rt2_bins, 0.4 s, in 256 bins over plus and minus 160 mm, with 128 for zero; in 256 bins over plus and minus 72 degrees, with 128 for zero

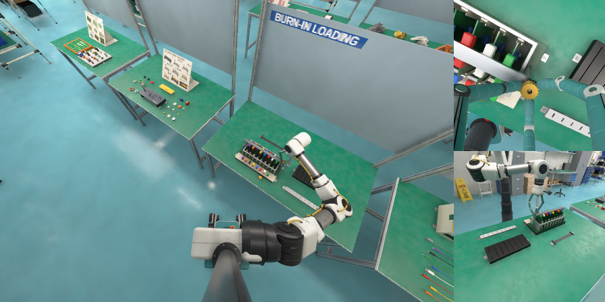R 516 -405 170, 0 0 -100, -60 -80 0, 22, tips 0 -18 199, 17 9 199, -14 8 199. Base. Camera 41 -9 1197, 47 2 -88, 3 -100 -1

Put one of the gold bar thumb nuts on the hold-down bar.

0 128 128 128 128 128 162 210 128 124 128 131 130 128 126 130 128 128 128 128
